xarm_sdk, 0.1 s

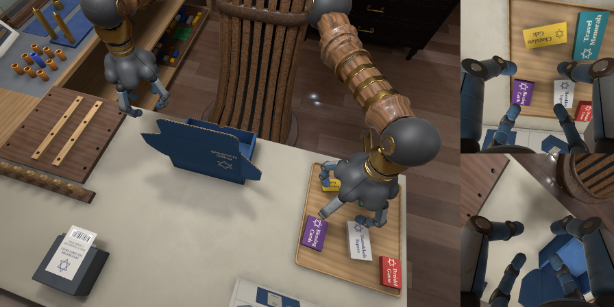R 481 -214 969, 0 -1 -100, 7 100 -1, 67, tips 0 -43 178, 44 0 179, 0 43 179, -43 0 179. L 589 388 908, 2 -1 -100, -79 61 -2, 96, tips 0 58 179, 58 0 179, 0 -58 179, -58 0 179. Base. Camera 879 185 1555, -45 -16 -88, -31 95 -2
right.set_servo_cartesian([480.6, -213.6, 969.4, -179.7, 0.1, 175.7])
right.set_gripper_position(292)
right.move_thumb(0.0, -43.4, 178.4)
right.move_index(43.7, -0.3, 178.6)
right.move_middle(0.0, 43.4, 178.5)
right.move_ring(-43.0, 0.0, 178.5)
left.set_servo_cartesian([589.3, 387.6, 907.9, -178.8, 0.0, -127.8])
left.set_gripper_position(417)
left.move_thumb(0.0, 57.5, 179.1)
left.move_index(57.8, 0.1, 178.8)
left.move_middle(0.3, -57.9, 178.6)
left.move_ring(-57.9, -0.1, 178.7)
base.move(0.0, 0.0, 0.0)

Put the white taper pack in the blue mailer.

right.set_servo_cartesian([480.5, -213.5, 969.4, -179.8, 0.1, 175.8])
right.set_gripper_position(294)
right.move_thumb(0.0, -43.6, 178.5)
right.move_index(43.3, -0.4, 178.7)
right.move_middle(0.0, 43.7, 178.6)
right.move_ring(-43.4, 0.0, 178.7)
left.set_servo_cartesian([619.6, 428.5, 903.9, -179.5, 0.6, -125.5])
left.move_thumb(0.0, 57.6, 179.1)
left.move_index(57.9, 0.1, 178.7)
left.move_middle(0.3, -58.0, 178.5)
left.move_ring(-58.0, -0.1, 178.6)
